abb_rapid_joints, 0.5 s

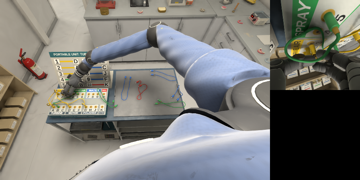R joints 69 19 -104 78 -22 19 -15, 766 230 98, -9 81 -58, -95 10 29, 0, tips 0 -9 159, 15 11 161, -15 5 160. Torso joints 920. Base. Head -25 58. Camera 119 -33 900, 47 -22 -85, -43 -90 0
MoveAbsJ [69.1,18.6,-104.3,77.9,-22.4,19.2,-15.2], vmax, fine, tool0;
g_MoveTo 0.0;
Set_thumb [0.0,-9.5,158.8];
Set_index [15.2,11.1,160.6];
Set_middle [-15.2,5.2,160.3];
Set_torso [919.8];
Set_base [0.0,0.0,0.0];
Set_head [-25.3,58.3];

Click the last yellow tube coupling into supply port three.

MoveAbsJ [69.1,18.4,-104.5,77.2,-22.7,19.5,-15.3], vmax, fine, tool0;
g_MoveTo 0.2;
Set_thumb [0.0,1.4,151.5];
Set_index [15.2,1.4,155.2];
Set_middle [-15.2,-5.0,154.6];
Set_base [-0.1,-0.2,0.0];
Set_head [-25.2,58.2];
